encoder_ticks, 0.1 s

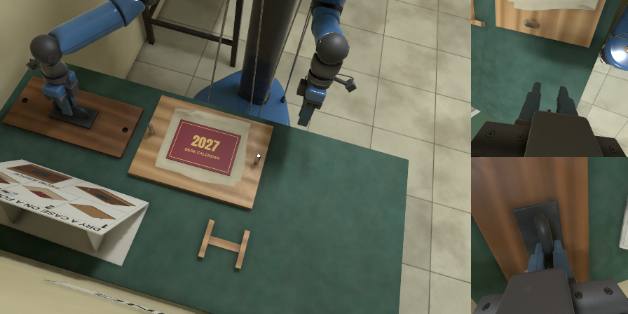R joints 21 28 63 6 -82 -121, 615 -397 60, 21 3 -98, 96 16 21, 16. L joints 13 -18 139 1 -101 -93, 364 278 172, 34 6 -94, -92 -17 -35, 29. Torso joints 742. Base. Camera 925 249 1006, -39 -10 -92, -43 90 8
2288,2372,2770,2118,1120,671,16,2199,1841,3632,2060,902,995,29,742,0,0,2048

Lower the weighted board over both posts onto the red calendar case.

2288,2371,2776,2118,1115,671,0,2199,1841,3632,2060,902,995,29,742,0,0,2048
